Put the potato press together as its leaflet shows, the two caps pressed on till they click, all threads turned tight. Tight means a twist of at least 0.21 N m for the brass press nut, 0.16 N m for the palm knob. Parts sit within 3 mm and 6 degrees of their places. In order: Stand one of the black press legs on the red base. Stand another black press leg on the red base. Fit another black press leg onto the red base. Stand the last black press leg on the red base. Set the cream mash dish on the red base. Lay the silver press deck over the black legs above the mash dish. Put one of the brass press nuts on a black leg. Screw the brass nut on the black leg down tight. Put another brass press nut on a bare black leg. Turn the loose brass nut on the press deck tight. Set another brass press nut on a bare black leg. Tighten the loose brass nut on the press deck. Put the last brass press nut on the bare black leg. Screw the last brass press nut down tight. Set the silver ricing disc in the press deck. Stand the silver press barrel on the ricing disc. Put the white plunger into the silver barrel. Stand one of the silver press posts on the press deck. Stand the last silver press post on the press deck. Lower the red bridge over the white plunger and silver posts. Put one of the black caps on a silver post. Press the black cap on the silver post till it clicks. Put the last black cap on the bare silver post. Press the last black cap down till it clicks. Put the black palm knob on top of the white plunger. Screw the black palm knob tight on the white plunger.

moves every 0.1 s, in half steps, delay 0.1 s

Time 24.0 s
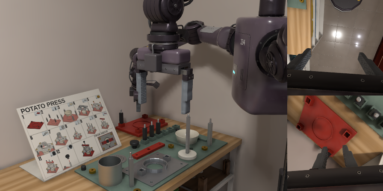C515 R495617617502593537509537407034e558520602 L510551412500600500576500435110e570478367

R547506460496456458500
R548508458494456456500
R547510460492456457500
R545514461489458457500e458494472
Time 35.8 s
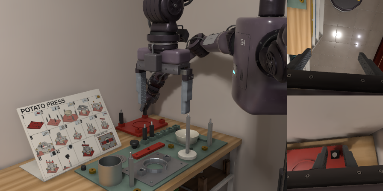C515 R499638677464587534570501572034e568535606 L510551412500600500576500435110e570478367

R515478489
R519464487
R521452481
R526440474
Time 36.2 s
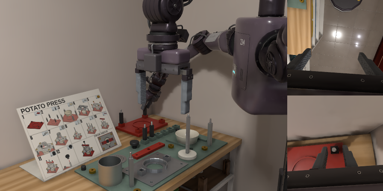C515 R502632675464587534570501572034e577530609 L510551412500600500576500435110e570478367

R530434465
R522450439493500493500
R513474413485498484500
R502496398479498478500
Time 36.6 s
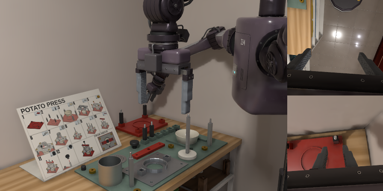C515 R507621665467589531569501572034e590527610 L511551412500600500576500435110e570478367

R497510394477500474500
R496512393476500472500
R500510391474500474500
R505508390474500474500
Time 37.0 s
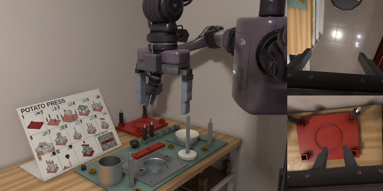C515 R506623642484598515569500573034e582526609 L510551412500600500576500435110e570478367

R507504391476498472500
R505500390476498472500
R503498394476500475500
R503500404479500478500e441494482
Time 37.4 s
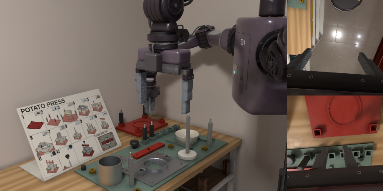C515 R507623616506600495568500573034e570526607 L510551412500600500576500435110e570478367

R504498416480500480500
R504496436485500484500
R506498455488500489500
R504498474
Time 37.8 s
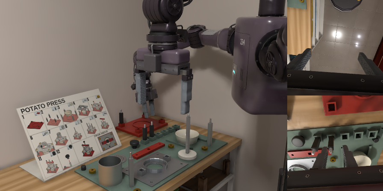C515 R507623603518597484568500573034e562526604 L510551412500600500576500435110e570478367

hold
hold
hold
hold
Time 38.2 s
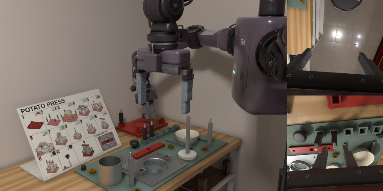C515 R508623601518597482568500573034e562526604 L510551412500600500576500435110e570478367

hold
hold
R501500498
hold
hold
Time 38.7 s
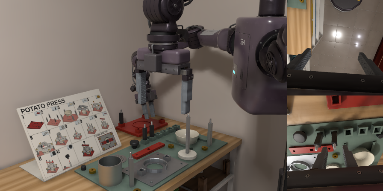C515 R507624601518597482568500573034e561526604 L510551412500600500576500435110e570478367

hold
R502510497501500498500
R502524494
R507536490
R510544490
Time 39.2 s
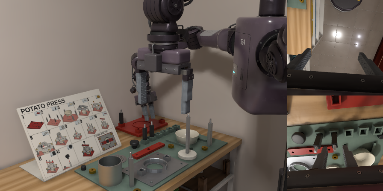C515 R508629600519597483568499573034e560528603 L510551412500600500576500435110e570478367

R513548489500500500500
R511544491
R509534491
R507526493
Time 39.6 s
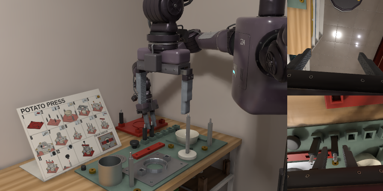C515 R510638599520597483568499573034e559531602 L510551412500600500576500435110e570478367

hold
R504502498
R502498497
R502498497500500500466
hold
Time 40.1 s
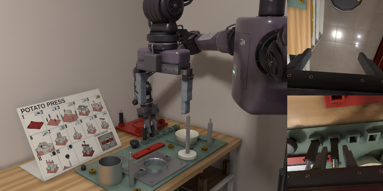C515 R510641598520597483568499573034e558532602 L510551412500600500576500435110e570478367

hold
hold
hold
hold
hold
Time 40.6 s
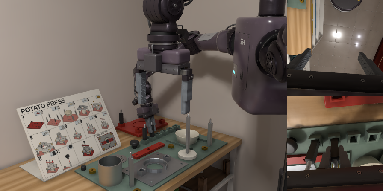C515 R510641598520597483568499573015e558532602 L510551412500600500576500435110e570478367

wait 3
R503484500
R503468500
R501452498
R499444502500504500500
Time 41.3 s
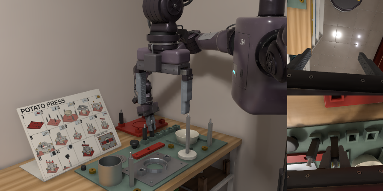C515 R510636598519597483568499573015e561530603 L510551412500600500576500435110e570478367

R491452509503524502500
R484466515506546502500
R480478520508558503500
R478486524508560503500
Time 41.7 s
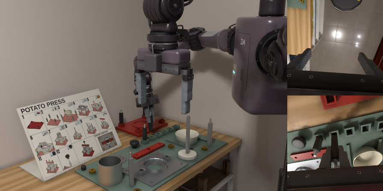C515 R507627601514597482583498555015e565528605 L510551412500600500576500435110e570478367

R477490525505560504500
R476492527502560504500e500496503
R476496527502560504500
R476496527502560504500
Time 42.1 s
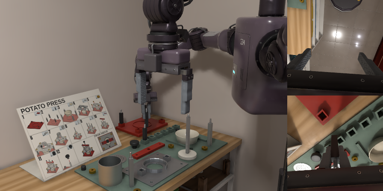C515 R501626608502598481600500506015e567528606 L510551412500600500576500435110e570478367

R477498525499560504500
R477500525498560503500
R477506525495560504500
R476510522493560503500
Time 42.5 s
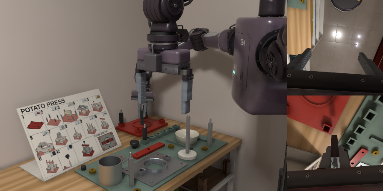C515 R496626613492598481594501467015e568530606 L510551412500600500576500435110e570478367

R480514520493558503500
R484516515493550503500
R493510510496530502500
R500500500499510502500
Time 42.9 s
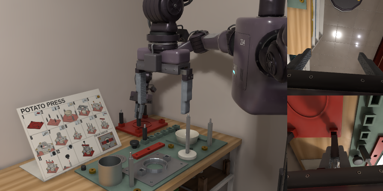C515 R491630618482597481573500432015e568532606 L510551413500600500576500435110e570478367

R502496497
R502496497500500500500
hold
hold
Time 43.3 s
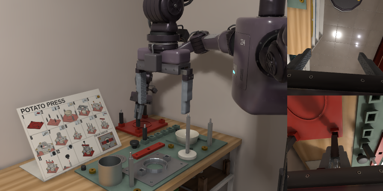C515 R491630618482597481573500431015e568532606 L510551412500600500576500435110e570478367

R504502498
R504508498
R507510497497500500500
R505508496
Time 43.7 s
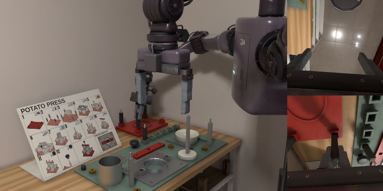C515 R491631618482596481573500431015e568533606 L510551412500600500576500435110e570478367

R502508497
R501508498
R501508498
R502508497
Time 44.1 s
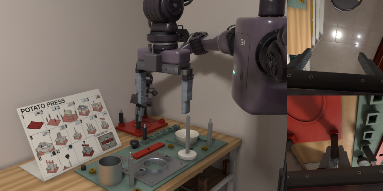C515 R492634618482596480573499431015e567534605 L510551412500600500576500435110e570478367

R504508498
R504508498
R501508498
R501508498
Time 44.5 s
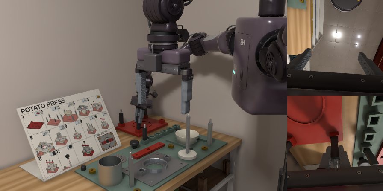C515 R492637618482596480573499431015e566535605 L510551412500600500576500435110e570478367

R502508497
R502508497
hold
hold
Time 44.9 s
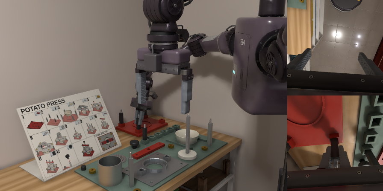C515 R492638618482596480573499431015e566535605 L510551412500600500576500435110e570478367

hold
R501498498
hold
hold
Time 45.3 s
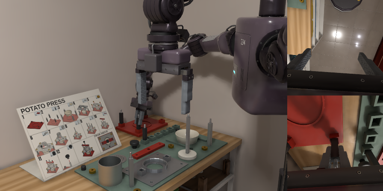C515 R492638618482596480573499431015e566535605 L510551412500600500576500435110e570478367

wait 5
R502496497500500500519
R502498497
hold
hold
hold
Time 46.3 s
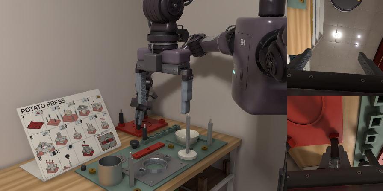C515 R492638618482596480573499431017e566535605 L510551412500600500576500435110e570478367

hold
hold
hold
R506486502
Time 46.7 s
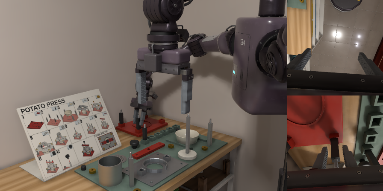C515 R492638618482596480573499431034e566535605 L510551412500600500576500435110e570478367

R509474504502500501500
R511458505
R514444508
R515430506
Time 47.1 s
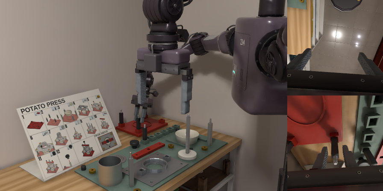C515 R493632619482596480573500431034e570532607 L510551412500600500576500435110e570478367

R517426497501500498500
R515444462507500493500
R515468425514500488500
R516490406517500483500
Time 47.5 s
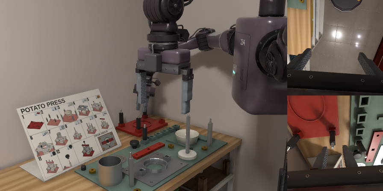C515 R496619615485598484573500431034e576528608 L510551413500600500576500435110e570478367

R515502405516500485500
R515514415515500486500
R516522430514500488500
R512524449510500490500e461502489
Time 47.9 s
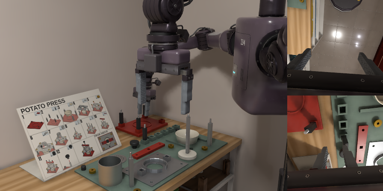C515 R499620596496600497573501431034e571530607 L510551412500600500576500435110e570478367

R509522467506500495500
R505512484502500497500
hold
R504498498500500500500
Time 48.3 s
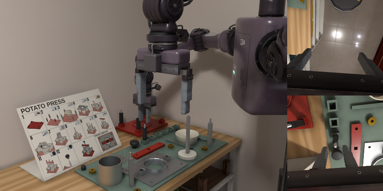C515 R500624590500600501573500431034e568530606 L510551412500600500576500435110e570478367

R503498500
R503500500
R503510500
R503522500499498502500
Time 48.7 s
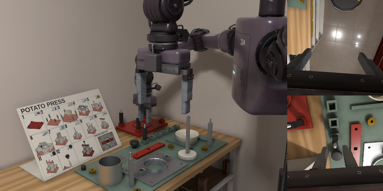C515 R501625590500600501573501431034e568530606 L510551412500600500576500435110e570478367

R503536500
R503544500500500500500
R501546498
R501542498
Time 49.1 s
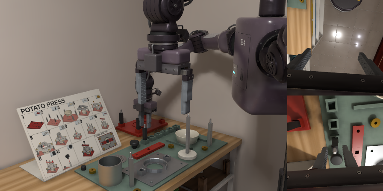C515 R501635590500600500573500432034e566533605 L510551412500600500576500435110e570478367

R501534498
R501526498
R503514500
hold
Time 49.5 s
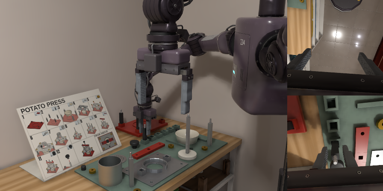C515 R501641590500600500573500432034e564535604 L510551412500600500576500435110e570478367

hold
R501496498500500500466
hold
hold
